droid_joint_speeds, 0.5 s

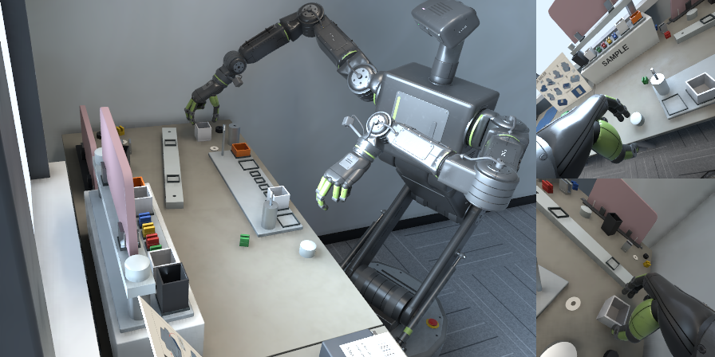R joints 33 116 -68 94 108 -22 6, 306 -664 73, 0 0 -100, 90 -44 0, 59, tips 15 10 125, 23 84 126, 6 84 125, -10 41 66, -21 39 59. L joints 94 20 -89 119 58 -89 87, 416 -21 138, 0 0 -100, -98 21 0, 49, tips 15 -15 124, 24 -79 125, 6 -79 125, -10 -40 66, -21 -39 59. Torso joints 300. Base. Camera 1375 570 879, -64 -55 -53, -69 71 10

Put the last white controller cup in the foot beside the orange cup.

[-0.08, -0.08, -0.09, 0.00, -0.12, 0.21, 0.12, 0.50, 0.000, 0.013, 0.000, 0.000, -0.012, 0.000, 0.000, -0.015, 0.000, 0.000, 0.000, 0.000, 0.000, 0.000, 0.000, 0.00, 0.00, 0.00, 0.00, 0.00, 0.00, 0.00, 0.49, 0.000, 0.000, 0.000, 0.000, 0.000, 0.000, 0.000, 0.000, 0.000, 0.000, 0.000, 0.000, 0.000, 0.000, 0.000, 0.000, 0.000, 0.000, 0.000]
